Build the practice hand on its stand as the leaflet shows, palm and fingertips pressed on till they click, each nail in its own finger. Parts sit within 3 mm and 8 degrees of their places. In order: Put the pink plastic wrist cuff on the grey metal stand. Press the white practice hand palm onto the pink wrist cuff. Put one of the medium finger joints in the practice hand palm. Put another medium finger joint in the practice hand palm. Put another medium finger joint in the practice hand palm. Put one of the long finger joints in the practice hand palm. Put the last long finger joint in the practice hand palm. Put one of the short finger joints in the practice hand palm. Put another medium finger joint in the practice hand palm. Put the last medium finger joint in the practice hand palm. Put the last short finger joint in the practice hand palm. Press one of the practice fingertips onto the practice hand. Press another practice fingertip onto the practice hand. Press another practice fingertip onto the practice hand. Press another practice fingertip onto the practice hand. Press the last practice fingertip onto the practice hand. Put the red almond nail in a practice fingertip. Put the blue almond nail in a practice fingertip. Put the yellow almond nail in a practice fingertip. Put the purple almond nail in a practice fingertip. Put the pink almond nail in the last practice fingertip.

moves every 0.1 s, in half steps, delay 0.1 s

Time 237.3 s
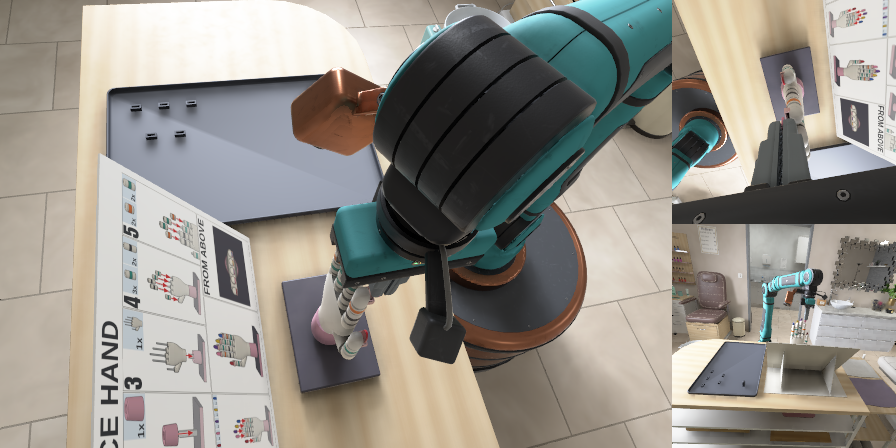C561 R529598287500600500403500477001

hold
R501496504
hold
hold
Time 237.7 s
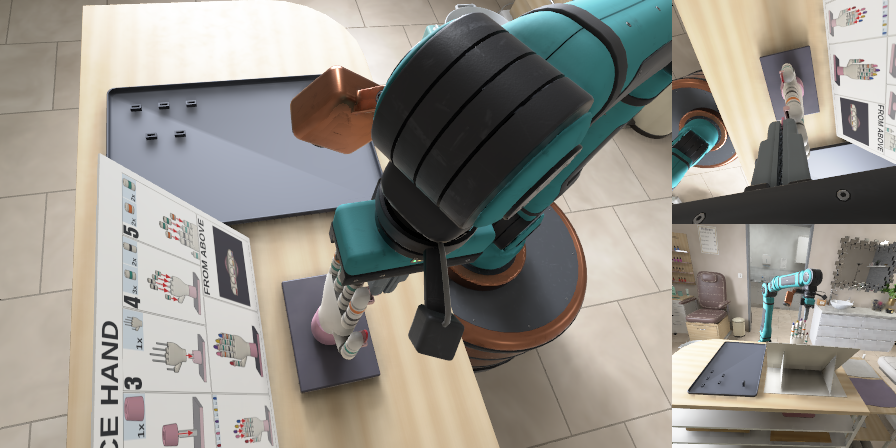C561 R529598288500600500403500477001

R500498504
R497502503
R494504502
R494508502
R496510501
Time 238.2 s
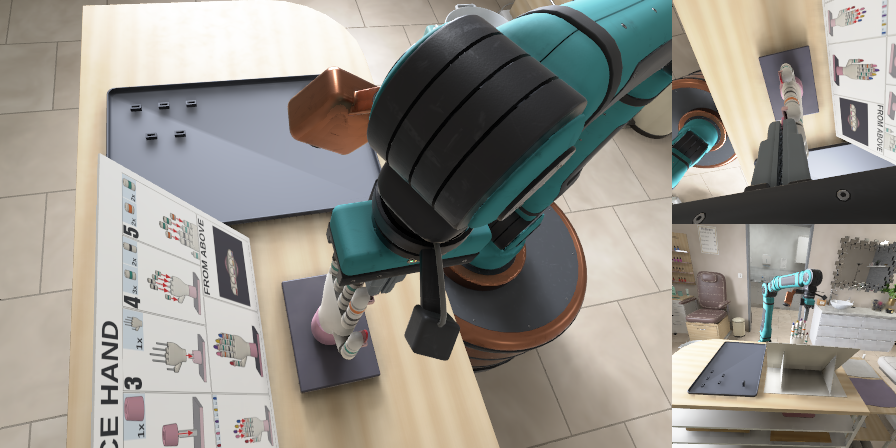C561 R529598288500600500403500477001

R501512502
R503512503
R503510503
R501508504
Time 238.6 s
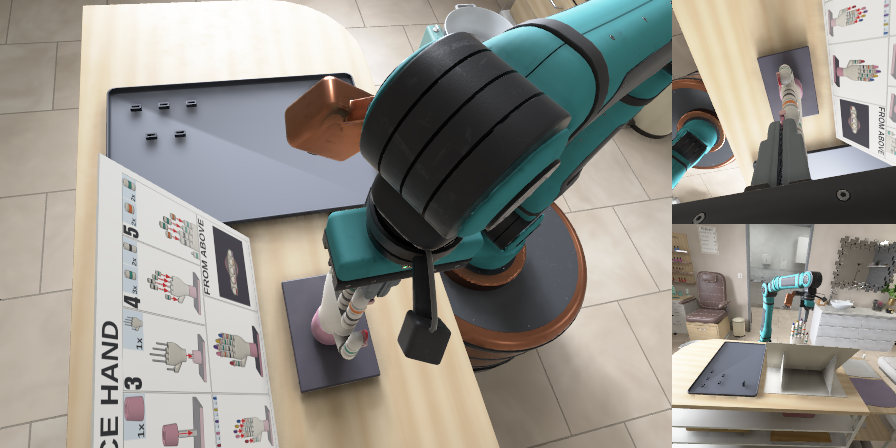C561 R528601288500600500403500477001

hold
hold
hold
R503498503500500500521
hold
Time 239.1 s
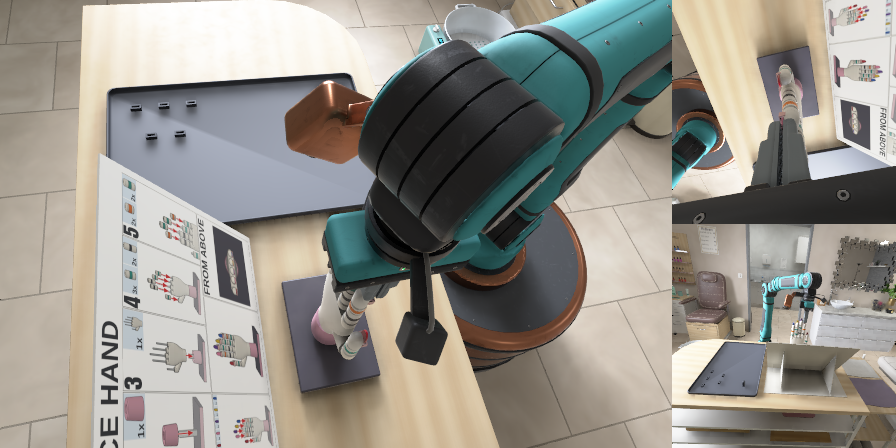C561 R528602288500600500403500477001

hold
hold
R501496502
R503480503
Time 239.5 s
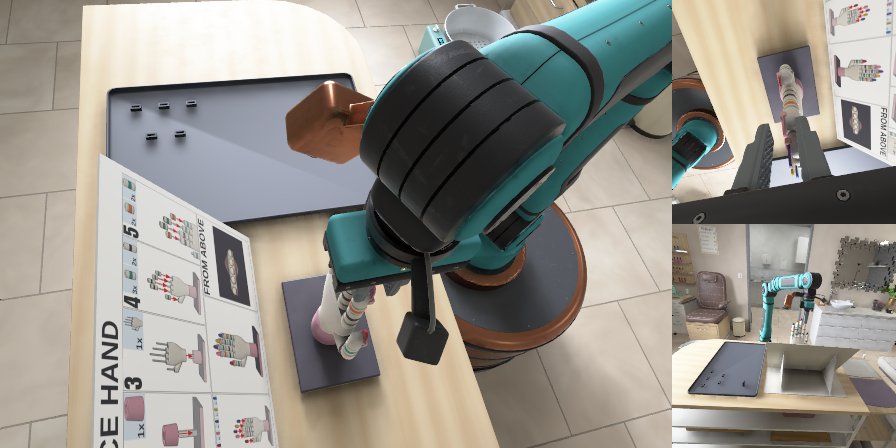C561 R528602288500600500403500477022

R510460503
R533444509
R561440515
R581454521
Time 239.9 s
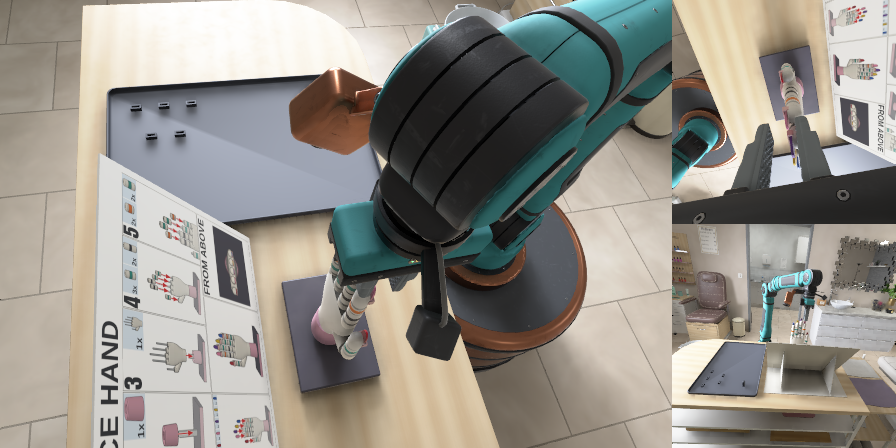C561 R530597288500600500403500477022

R585472521
R566494516
R543508511
R522510507
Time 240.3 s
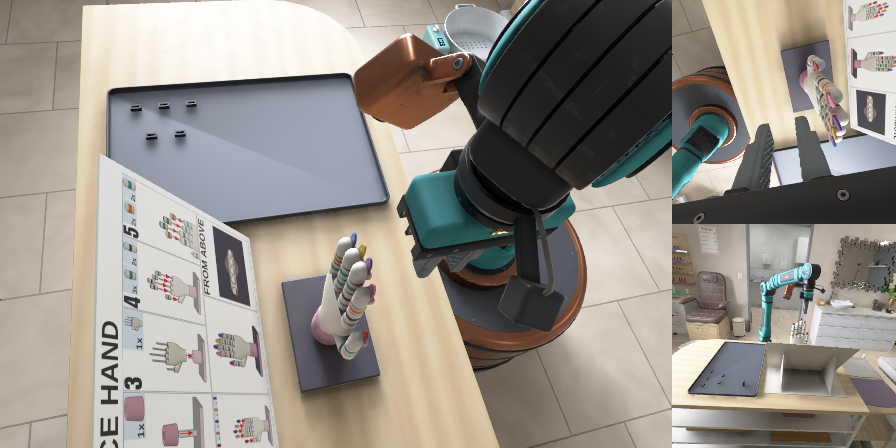C561 R544592291500600500403500477022

hold
hold
hold
hold
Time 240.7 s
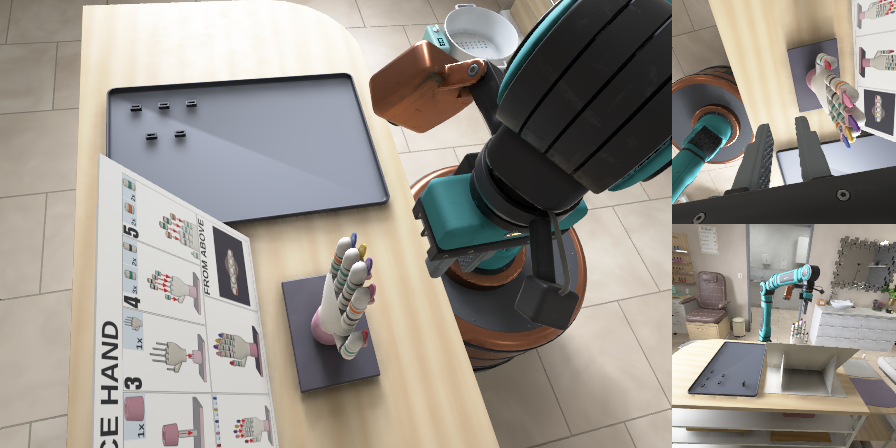C561 R545593292500600500403500477022

hold
hold
hold
hold
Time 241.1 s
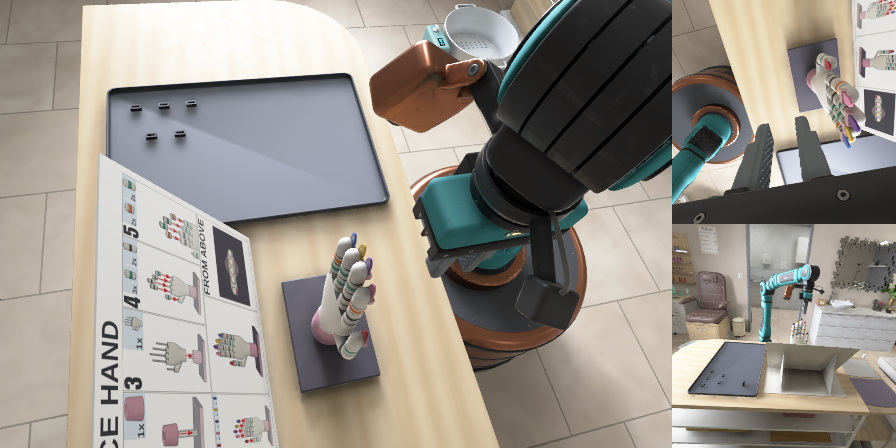C561 R545593292500600500403500477022

hold
hold
hold
hold
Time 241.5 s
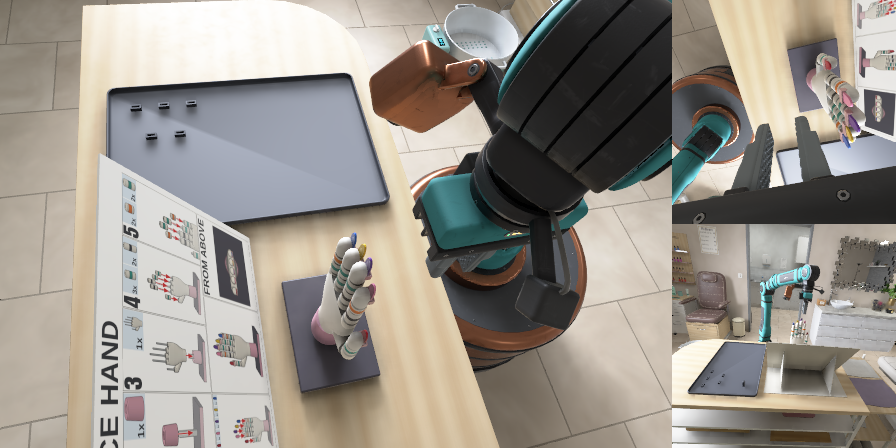C561 R545593292500600500403500477022

done
